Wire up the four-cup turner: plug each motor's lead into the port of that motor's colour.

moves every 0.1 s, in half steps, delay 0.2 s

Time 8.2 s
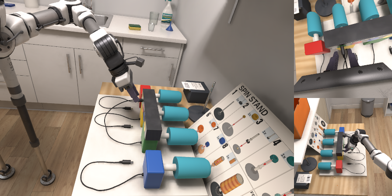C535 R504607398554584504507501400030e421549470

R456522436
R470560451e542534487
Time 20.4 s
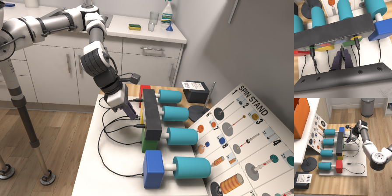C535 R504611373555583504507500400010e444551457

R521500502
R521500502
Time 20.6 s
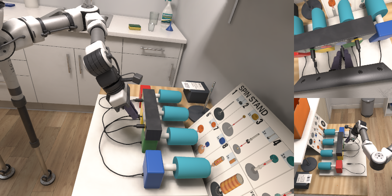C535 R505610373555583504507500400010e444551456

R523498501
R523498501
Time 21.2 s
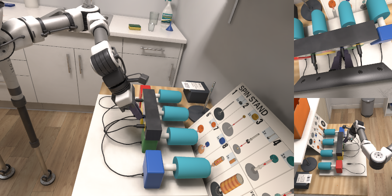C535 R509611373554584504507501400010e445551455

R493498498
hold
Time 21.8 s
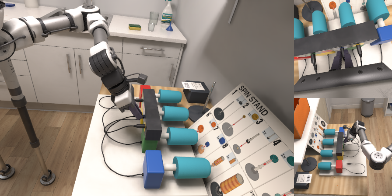C535 R509611373556583504507500400010e444551456

hold
R498498501500500500519
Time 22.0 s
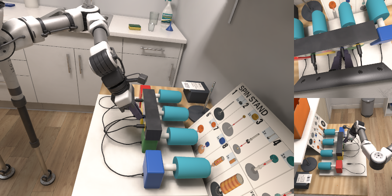C535 R509611373555583504507500400010e444551456

hold
hold
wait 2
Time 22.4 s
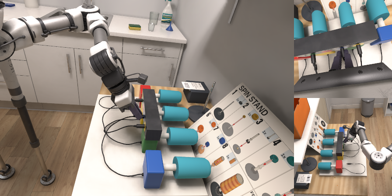C535 R509611373555583504507500400010e444551456

R500500500
R496496499
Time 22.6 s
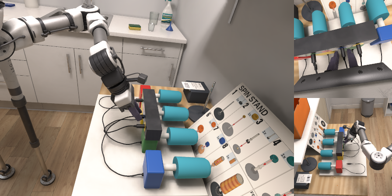C535 R508610373555583504507500400029e444551456

R485482499
R473470507
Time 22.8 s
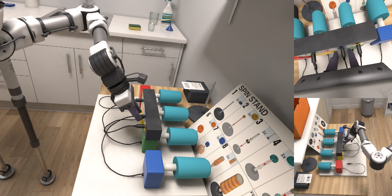C535 R508610373555583504507500400029e444551456

R463464529
R460470557
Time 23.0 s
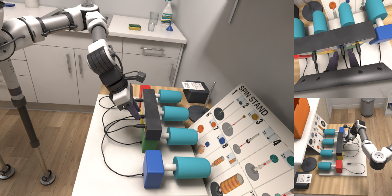C535 R507608373555583504507500400029e444550456

R461484582501502502500
R468498596
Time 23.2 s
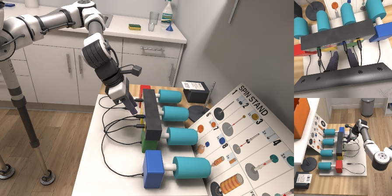C535 R502604377556583504507500400029e440548459

R469504600499502503500e382516559
R471510600
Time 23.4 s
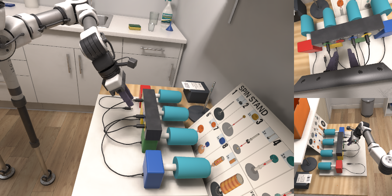C535 R499603386555583504506500400029e431547465

R472520597
R477540585
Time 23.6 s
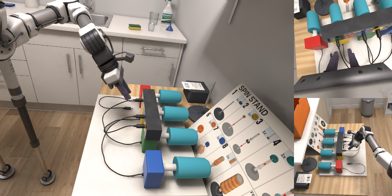C535 R496604397555584503506500400029e419548471

R484570562
R493590538
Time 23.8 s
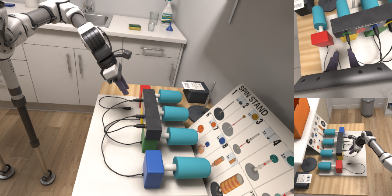C535 R493606407554584503506500400029e407550475

R503596522
R507584515
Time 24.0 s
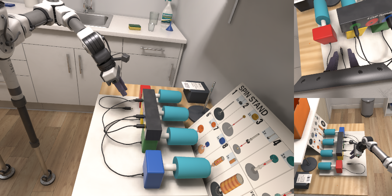C535 R492614412554584503505500400029e399554477

R509564508e503546501
R507540502e503534501
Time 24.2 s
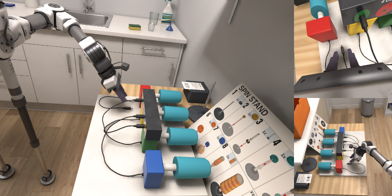C535 R492624414554584503505500400029e398559477

R504518501e504518499
hold
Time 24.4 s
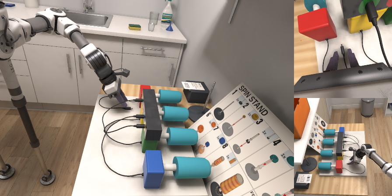C535 R493630415554584503505500400029e398564477

R500500500
hold
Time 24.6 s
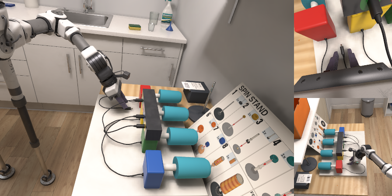C535 R493631415554584503505500400029e399566477

R500504500
R505510503
R508518504
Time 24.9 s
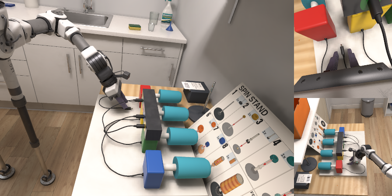C535 R493631415554584503506500400029e399566477

R509522503
R509518501
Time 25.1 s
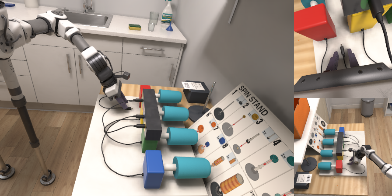C535 R494632415554584503506500400029e399567477

hold
hold
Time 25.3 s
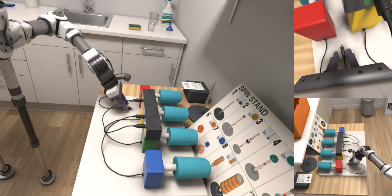C535 R495635415554584503506500400029e400568477

R500500500500500500470
hold
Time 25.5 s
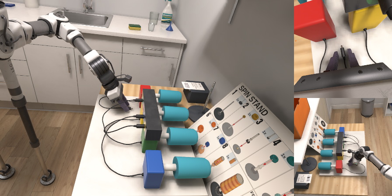C535 R495636415554584503506500400029e400569477

hold
hold
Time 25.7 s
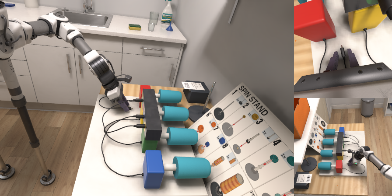C535 R495636415554584503506500400029e400569477

hold
hold
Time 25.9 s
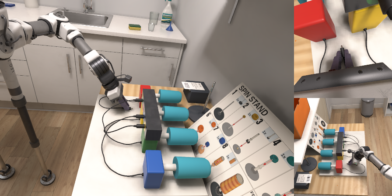C535 R495636415554584503506500400011e400569477

hold
R498488501
R496472499
R496446493
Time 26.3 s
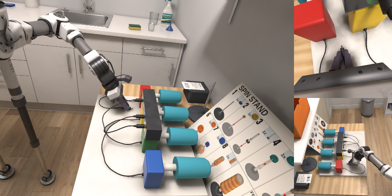C535 R495636415554584503506500400010e400569477

R495424485
R496410476e508450499
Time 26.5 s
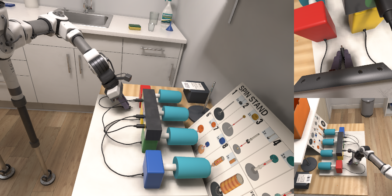C535 R495633415554584503506500400010e400567477

R497406470e517452494
R500410460
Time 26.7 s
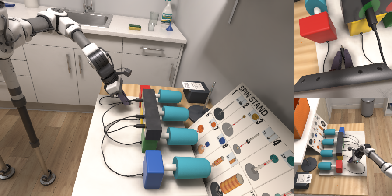C535 R494626414554584503506500400010e400562477

R503416451
R512446431
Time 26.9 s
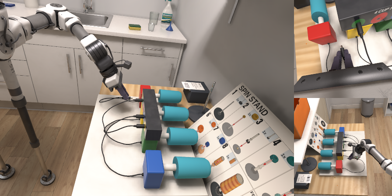C535 R494616411554584503506500400010e402557477

R521476415
R529506413503498501500
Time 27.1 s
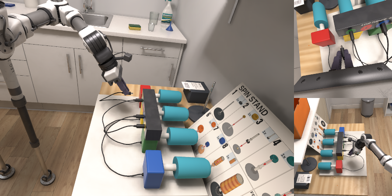C535 R494607406554584503506500400010e406552476

R532522423
R527530447
